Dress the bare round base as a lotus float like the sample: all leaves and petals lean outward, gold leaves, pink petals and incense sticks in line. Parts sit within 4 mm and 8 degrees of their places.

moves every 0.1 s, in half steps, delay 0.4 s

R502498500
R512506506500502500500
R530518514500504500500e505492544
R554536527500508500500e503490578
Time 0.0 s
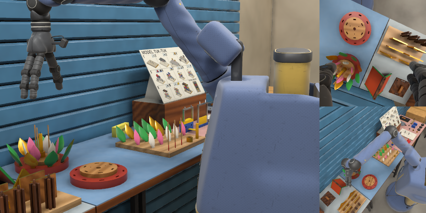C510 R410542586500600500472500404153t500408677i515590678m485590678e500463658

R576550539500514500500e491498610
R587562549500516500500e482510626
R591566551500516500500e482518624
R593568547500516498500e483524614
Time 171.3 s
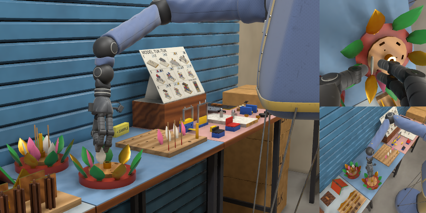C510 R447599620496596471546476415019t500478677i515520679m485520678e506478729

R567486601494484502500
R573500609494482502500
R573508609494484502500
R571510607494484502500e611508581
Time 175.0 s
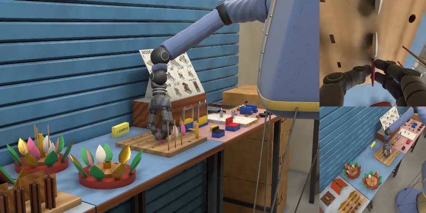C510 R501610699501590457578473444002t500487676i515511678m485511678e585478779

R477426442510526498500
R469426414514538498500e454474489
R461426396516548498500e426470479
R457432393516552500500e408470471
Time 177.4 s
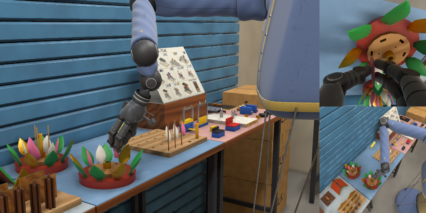C510 R463599616455588513452488413001t500488676i515511678m485511678e488471699

R502500498
R502508498498500500500
R502514498
R502512498
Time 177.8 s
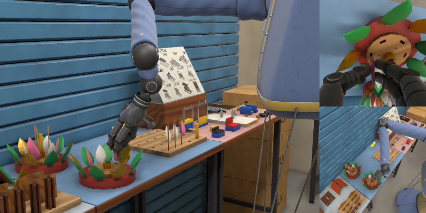C510 R463600616454588514451488414001t500488676i515511678m485511678e486470695

R502506496
R502502492
R504500494496500498500
R502500502486500496500
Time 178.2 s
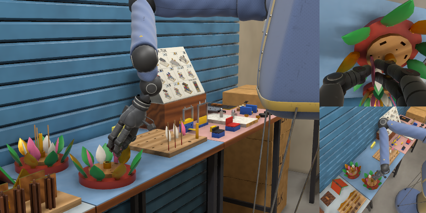C510 R463603616454588513451487414001t500488676i515511678m485511678e486472696

R498502512478500494500
R498506518474500492500
R498506514476500494500e561526607
R500502504484498498500
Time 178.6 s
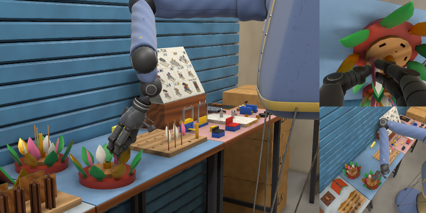C510 R464603615455589511451486414001t500488676i515511678m485511678e487473697

R500498498494498500500
hold
hold
R502502500
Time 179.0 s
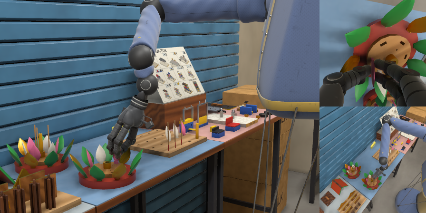C510 R463605618459591496450473418001t500488676i515511678m485511678e499478719

R502506500t500509497i500492497m500492497
R502506498t500503499i500497499m500497499
R502504498t500499500i500501500m500501500
R502502498t500498500i500502500m500502500
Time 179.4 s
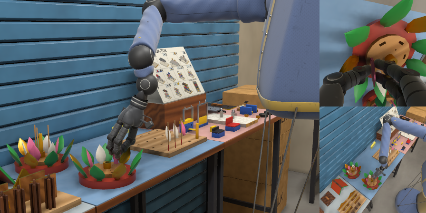C510 R463605618459591495450473418001t500488676i515511678m485511678e499478720

Rt500497500i500503500m500503500
Rt500496500i500504500m500504500
Rt500493500i500507500m500507500
Rt500495500
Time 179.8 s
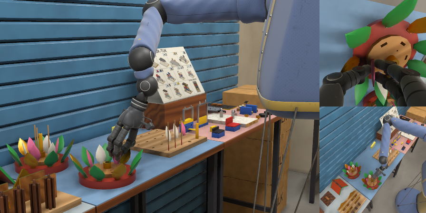C510 R463607618459591495450473418004t500486676i515512678m485512678e499479720

Rm500504500
R502496498
R502490498502500500500
R504480500
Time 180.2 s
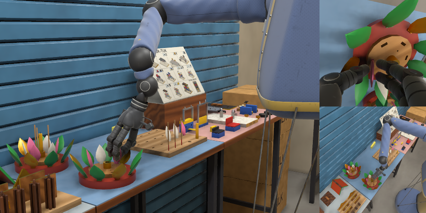C510 R463607618459591495450473418017t500479677i515518678m485519678e499480720

R506466502504500498500
R506456504504500496500e498462500
R506452504506500496500e498456494
R506452508504502498500t500498500i500502500m500502500e502462502
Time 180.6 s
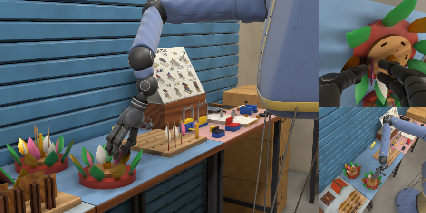C510 R463606618459591495450473417019t500479677i515520678m485520678e499479720

R514450526500510496500e518462524
R527452548494518494500t500498500e539464552
R541470578490530490500
R551484601486542486500
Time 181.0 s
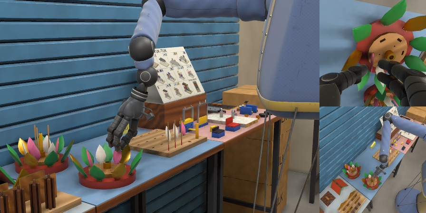C510 R464597620461592498450477417019t500479677i515520678m485520678e499472719

R555496613484548484500e603508615
R555498615484548484500e611508611
R557502613486548484500e615510603
R555504611488550484500e617510593
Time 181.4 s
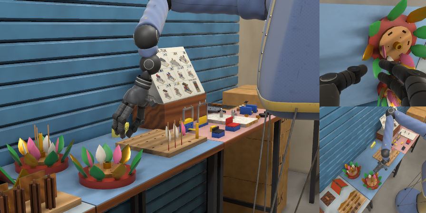C510 R472589636467594499432475431023t500477677i515522678m485522678e511465735

R557510611490550484500e625514588
R555508611490550484500e623512577
R555510613492550484500e627512570
R555510613494550484500e621510559
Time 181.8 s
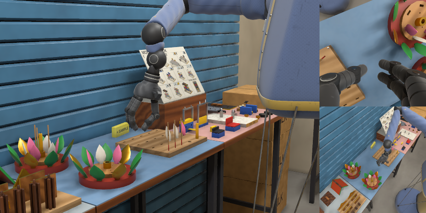C510 R483590658475597498412477459023t500477677i515522678m485522678e529466752

R555510613496550484500e619516551
R555508613496550484500e617514543
R557510613498550484500e610514535
R555508611500550484500e602510529
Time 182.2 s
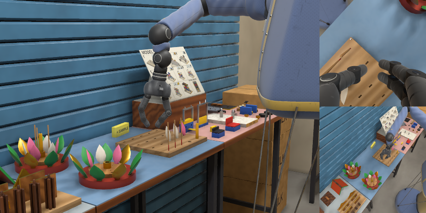C510 R495593682485599498401485495023t500477677i515522678m485522678e555468768

R551508601500548486500e588514519
R545508591500542488500e576514513
R533516566502530490500e546514507
R520522538502516494500e518506502
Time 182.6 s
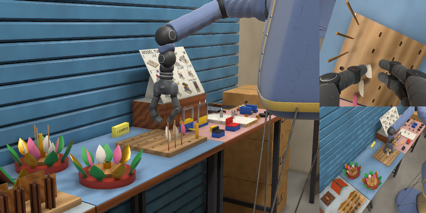C510 R508595707496600497405497532023t500477677i515522678m485522678e581471777

R506516514502506498500e504504500
R502502502502502500500e500504498
hold
hold
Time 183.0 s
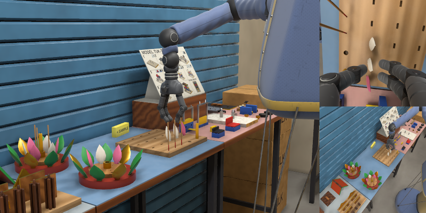C510 R516599724503600496418505557023t500477677i515522678m485522678e597473781

R504510496t500504500i500495500m500495500
R508524494t500502499i500497499m500497499
R512536492t500507498i500494498m500494498
R512540490t500505500i500494500m500495500
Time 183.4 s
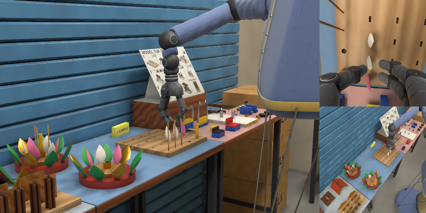C510 R517600725504600497419505558023t500477677i515522678m485522678e597474781

R510536490500502502500t500503501i500496501
R508526492t500502501i500497501m500497501
R506512494t500504501i500495500m500495500
Rt500505500i500494500m500495500
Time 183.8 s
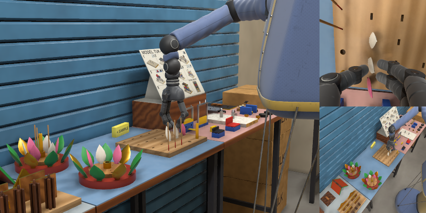C510 R519607724504600497419505558012t500482675i515517677m485517677e596476781

Rt500505500i500494500m500495500
Rt500503499i500498499m500498499
R500498498t500508496i500495497m500495497
Rt500513494i500491495m500491496
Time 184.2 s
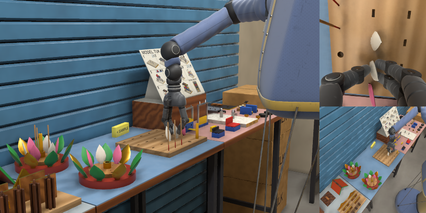C510 R520612723503600497419505559006t500485677i515513678m485513678e595477781

Rt500514493i500489495m500490495
Rm500490496
R502492498t500513494
R502484498
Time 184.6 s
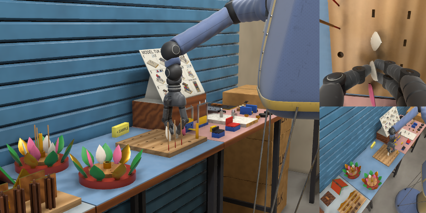C510 R519612723503600497419504559002t500487676i515511678m485511678e595477781

R500476498
R500470498
R500460492500494500500
R496450482500486500500e500484498
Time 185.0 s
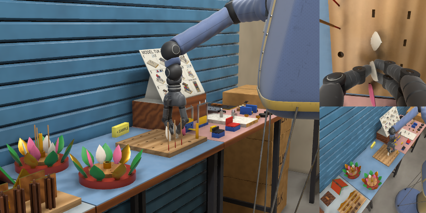C510 R520610723503600497419504559002t500487676i515511678m485511678e596477781

R488448464502470500500e474480496
R477456440502448500500e440482489
R469462418502430500500e412478481
R461460406502420500500e398474475
